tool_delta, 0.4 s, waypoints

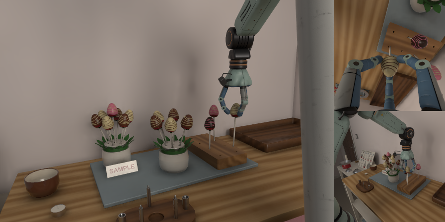R 239 208 873, -3 100 0, -21 -1 98, 37, tips 0 -26 146, 24 14 146, -22 13 146. Base. Camera 415, -1 22 98, 100 5 0

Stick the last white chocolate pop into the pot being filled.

R572518462499515471485t500505498i493496498m506496497 B500500500
